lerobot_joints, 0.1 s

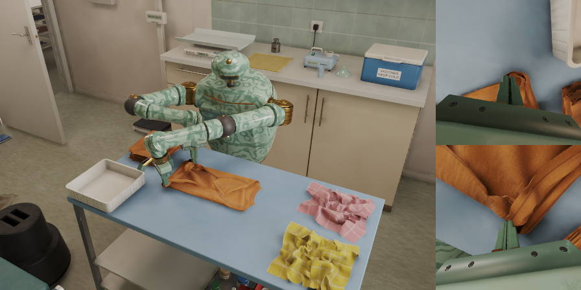R joints 114 26 -94 128 -117 103 20, 392 -65 28, 0 1 -100, 75 -66 -1, 0. L joints 116 -23 -114 19 -95 116 -34, 613 -68 53, -14 -1 -99, -56 -82 9, 3. Torso joints 166. Base. Camera 1610 735 1001, -75 -41 -52, -48 88 -2
{"right_j1.pos": 114.5, "right_j2.pos": 26.3, "right_j3.pos": -93.7, "right_j4.pos": 127.6, "right_j5.pos": -117.4, "right_j6.pos": 103.0, "right_j7.pos": 20.0, "right_grip.pos": 0, "left_j1.pos": 115.9, "left_j2.pos": -22.6, "left_j3.pos": -114.5, "left_j4.pos": 18.9, "left_j5.pos": -94.5, "left_j6.pos": 116.4, "left_j7.pos": -33.7, "left_grip.pos": 2, "t1.pos": 165.9, "forward.pos": 0.0, "left.pos": 0.0, "turn_left.pos": 0.0}

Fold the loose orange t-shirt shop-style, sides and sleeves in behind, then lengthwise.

{"right_j1.pos": 114.8, "right_j2.pos": 26.6, "right_j3.pos": -93.6, "right_j4.pos": 127.8, "right_j5.pos": -117.1, "right_j6.pos": 103.1, "right_j7.pos": 19.2, "right_grip.pos": 0, "left_j1.pos": 115.9, "left_j2.pos": -22.6, "left_j3.pos": -114.5, "left_j4.pos": 18.9, "left_j5.pos": -94.5, "left_j6.pos": 116.4, "left_j7.pos": -33.7, "left_grip.pos": 3, "t1.pos": 165.9, "forward.pos": 0.1, "left.pos": -0.1, "turn_left.pos": 0.0}
